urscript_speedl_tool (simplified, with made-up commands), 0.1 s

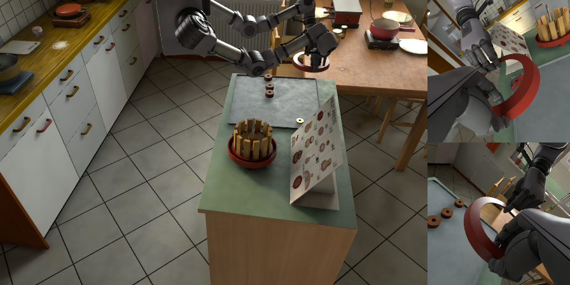R 463 874 1475, 3 100 7, 8 -7 99, 15, tips 15 31 124, 22 60 125, 5 62 125, -13 72 121, -30 58 110. L 467 874 1634, 0 100 -10, -19 10 98, 6, tips 14 -31 125, 21 -59 126, 5 -45 63, -12 -43 56, -28 -40 51. Base. Camera 1929, -2 67 74, 100 3 0

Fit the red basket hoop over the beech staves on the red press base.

right: speedl(in_tool([0.000, 0.000, 0.000, 0.00, 0.00, 0.00]), a=5)
right: rq_move(255)
right: set_thumb([0.000, 0.000, 0.000])
right: set_index([0.000, 0.000, 0.000])
right: set_middle([0.000, 0.000, 0.000])
right: set_ring([0.000, 0.000, 0.000])
right: set_little([0.000, 0.000, 0.000])
left: speedl(in_tool([0.000, 0.000, 0.000, 0.00, 0.00, 0.00]), a=5)
left: rq_move(255)
left: set_thumb([0.000, 0.000, 0.000])
left: set_index([0.000, 0.000, 0.000])
left: set_middle([0.000, 0.000, 0.000])
left: set_ring([0.000, 0.000, 0.000])
left: set_little([0.000, 0.000, 0.000])
set_base([-0.182, -0.024, -0.56])
